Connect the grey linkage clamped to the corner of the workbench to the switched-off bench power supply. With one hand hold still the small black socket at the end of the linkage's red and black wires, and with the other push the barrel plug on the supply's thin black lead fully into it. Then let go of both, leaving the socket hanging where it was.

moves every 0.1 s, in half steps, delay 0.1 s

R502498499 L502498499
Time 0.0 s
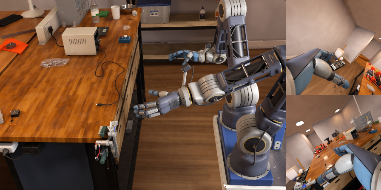C534 R531694618421513440439491578081t513490603i518589604m503590605r489590602e587622589 L491649467414521547547498588081t513510603i518411604m503411605r489410602e621617469

Lm500501500
Li498500500m500516499r500509501
Li496500500m500537488r500536496
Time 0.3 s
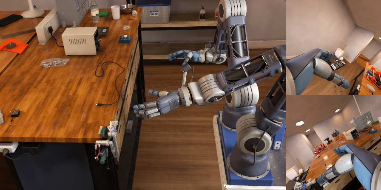C534 R531694618421513440439491578081t513490603i518589604m503590605r489590602e587622589 L491649467414521547547498588081t513510603i517411604m503415605r489412602e621617469

Li496500500m501546468r502553473
Li497500500m502534463r502543457
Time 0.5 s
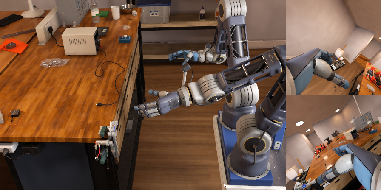C534 R531694618421513440439491578081t513490603i518589604m503590605r489590602e587622589 L491649467414521547547498588065t513510603i514411604m504455583r490458587e621617469

Lr502520463
hold
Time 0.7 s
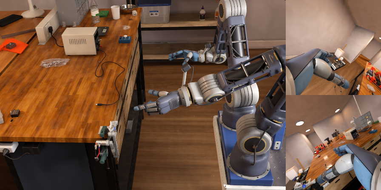C534 R531694618421513440439491578081t513490603i518589604m503590605r489590602e587622589 L491649467414521547547498588061t513510603i513411604m505463567r491467561e621617469

Lm500501494r500501494
Lr500499496
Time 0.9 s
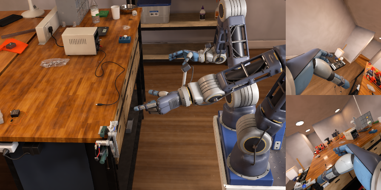C534 R531694618421513440439491578081t513490603i518589604m503590605r489590602e587622589 L491649467414521547547498588061t513511603i513411604m505463564r491468558e621617469

Rm500499500
Ri498500500m500484499r500491501 Lr500499498
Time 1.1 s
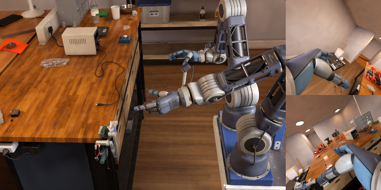C534 R531694618421513440439491578081t513490603i518589604m503589605r489590602e587622589 L491649467414521547547498588061t513511603i513411604m505463563r491467557e621617469

Ri496500500m500463488r500464495
Ri496500500m501453468r502447473
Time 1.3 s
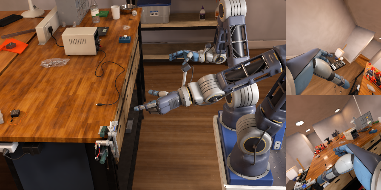C534 R531694618421513440439491578078t513490603i516589604m503571603r489575603e587622589 L491649467414521547547498588061t513511603i513411604m505463563r491466556e621617469

Ri497500500m502465463r502458456
Rm501485474r502482464
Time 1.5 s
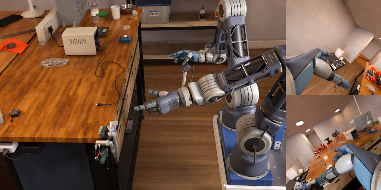C534 R531694618421513440439491578062t513490603i514589604m504540577r491536577e587622589 L491649467414521547547498588061t513511603i513411604m505463563r491466556e621617469

Rr501497482
Rm500499495r500499494
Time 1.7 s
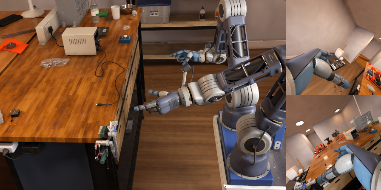C534 R531694618421513440439491578061t513489603i513589604m505536566r492534559e587622589 L491649467414521547547498588061t513511603i513411604m505463563r491466556e621617469

Rt500501500i500499500m500500496r500500495 Lt500499500i500501500
R489504504500500494500t500508501i500491500r500500497 L500502500504496499500t500492501i500509500
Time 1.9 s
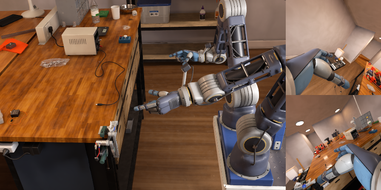C534 R531695618421513440439491578059t513491603i513587604m505536563r491534556e587622589 L491649467414521547547498588059t513510603i513413604m505463563r491466556e621617469

R470510512500500485500t500512496i500486493 L494508500511490496500t500488496i500514493
R451516518497500478500t500514490i500485487 L490512501517486493500t500486490i500515487
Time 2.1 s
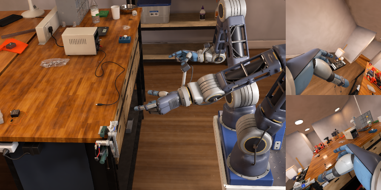C534 R528696619422517440438494578048t513497604i513578603m505537563r492534556e585622589 L490650467413520545544494589048t513503604i513422603m505463563r491466556e619616472

R436520522497498470500t500512487i500489488 L488514502520482491500t500488487i500511488
R428524523499500465500t500511490i500490494 L486516502522480491500t500489490i500510494
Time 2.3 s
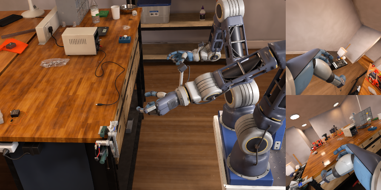C534 R518699622426527439437504578032t513508594i513568592m505537563r492534556e582621587 L488652467410520539536484592032t513492594i513432592m505463563r491466556e617615478

R421526523501502464500t501511495i501490498 L484518503524480490500t501489495i501510498
R417524522501506464500t501510498i501495500 L484518503524480490500t501490498i501505500
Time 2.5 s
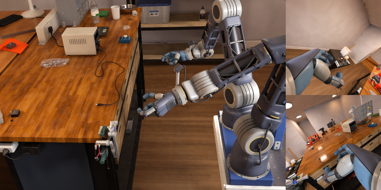C534 R510703624430537439439512578022t514514591i514562592m505537563r492534556e578621586 L486654468408520534528474592022t514486591i514438591m505463563r491466556e614614484

R414524521503508463500t501505500i501495500 L484518503522480491500t501495500i501505500e469496549
R415522516504510465500 L484516503522480491500e470496530
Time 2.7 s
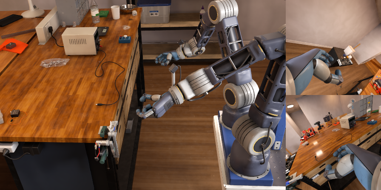C534 R500706627434547442444519580018t514518591i514560592m505537563r492534556e574622584 L484656468406520528520466592018t514482591i514440592m505463563r491466556e610614490

R414522512507512468500 L484516503523482493500e473494513
R410522507509514470500t500501500i500499500 L486514502525482492500t500499500i500501500
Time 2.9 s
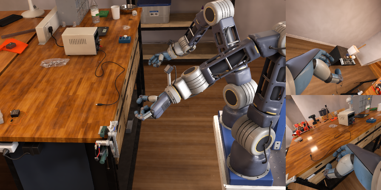C534 R493708628436554445448522582017t514518591i514559592m505537563r492534556e569622583 L482658468405520525515459590017t514482591i514441592m505463563r491466556e607613491

R404522503509516470500t499500499i500498499 L486518502524480490500t499500499i500502499
R400522496512518471500t500504498i501494498m500500498r500500498 L484518503524478490500t500496498i501506498m500500498r500500498
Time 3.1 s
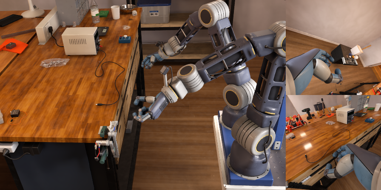C534 R480712628441565452458525587016t514519591i514558591m505536562r492534556e563624582 L480660468404522518505449586016t514481591i514443591m505464563r491466556e604612489

R402524487515522474500t500501500i500499500m501500500r500500499 L484518503524478490500t500499500i500501500m500500499r500500499
R406522481514522479500t500501500i499502501 L484516503524480490500t500499500i499498501
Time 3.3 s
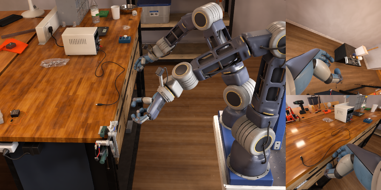C534 R469715627444573461467524591013t514520590i515556591m505536562r492534555e556626579 L478663469404524513496441581013t514480590i515444591m505464561r491466555e600611486

R417520476514522483500i499503501m500500501r500500501 L486514502522482491500i499497501m500500501r500500501
R426518471515520487500 L488512502518484492500
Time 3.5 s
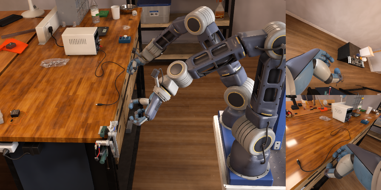C534 R460717624446578469475521595014t514520590i514558592m505536562r492534555e546629573 L476664469404526508489435575014t514480590i514442592m505464562r491466555e596611484

R430518463513520489500e409538405 L490512501518484492500
R431518455514522491500e408552386 L488512502520484491500
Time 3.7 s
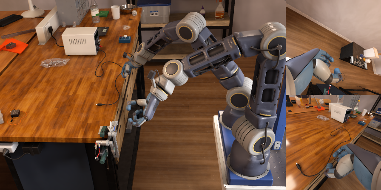C534 R454719621447581474481518596015t514520590i514558592m505536562r492534555e536633563 L475665469404528505484432571014t514480590i514442592m505464562r491466555e593610483

R430518444517524493500e407568366 L486514502520484491500
R430518432517528495500e413592343 L484516503522482491500
